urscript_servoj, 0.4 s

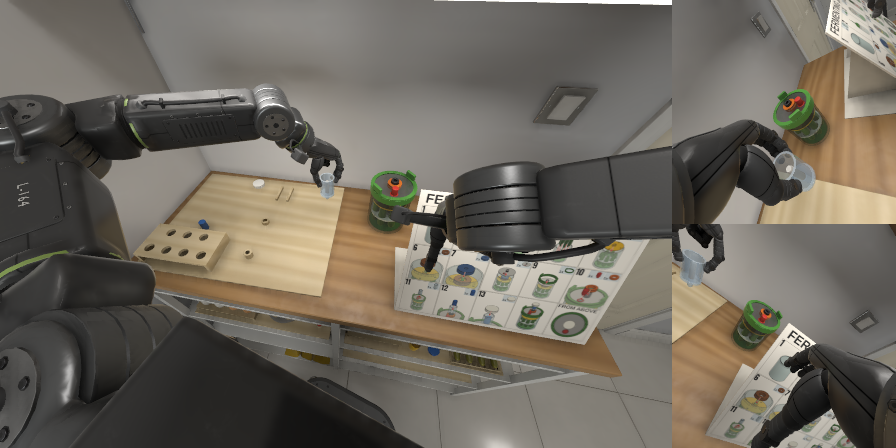R joints 135 22 -117 133 -100 68 -70, 402 -29 1106, 0 0 -100, 100 0 0, 81, tips 13 -10 103, 18 89 104, 3 90 105, -11 90 102, -24 88 86. L joints 116 66 -113 114 90 -51 17, 512 229 1079, -1 0 -100, -84 54 0, 28, tips 12 -19 104, 20 -59 105, 6 -60 105, -9 -35 47, -18 -36 42. Torso joints 756. Base. Head 24 49. Camera 125 33 1423, 59 26 -76, 41 -91 0
servoj([2.3600, 0.3908, -2.0335, 2.3131, -1.7540, 1.1834, -1.2141]) # right
rq_move(0) # right
set_thumb([0.013, -0.010, 0.103]) # right
set_index([0.018, 0.089, 0.104]) # right
set_middle([0.003, 0.090, 0.105]) # right
set_ring([-0.011, 0.090, 0.102]) # right
set_little([-0.024, 0.088, 0.086]) # right
servoj([2.0175, 1.1472, -1.9710, 1.9857, 1.5653, -0.8861, 0.2935]) # left
rq_move(166) # left
set_thumb([0.012, -0.019, 0.104]) # left
set_index([0.020, -0.059, 0.105]) # left
set_middle([0.006, -0.060, 0.105]) # left
set_ring([-0.009, -0.035, 0.047]) # left
set_little([-0.018, -0.036, 0.042]) # left
set_torso([0.756])
set_base([0.000, 0.000, 0.0000])
set_head([0.4194, 0.8601])

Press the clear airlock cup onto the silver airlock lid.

servoj([2.3601, 0.3913, -2.0329, 2.3141, -1.7536, 1.1830, -1.2135]) # right
servoj([1.9597, 0.7597, -1.8917, 1.6516, 1.6236, -0.8817, 0.3710]) # left
rq_move(212) # left
set_thumb([0.016, -0.049, 0.092]) # left
set_index([0.017, -0.042, 0.100]) # left
set_middle([0.005, -0.044, 0.099]) # left
set_base([0.000, 0.000, -0.0004])
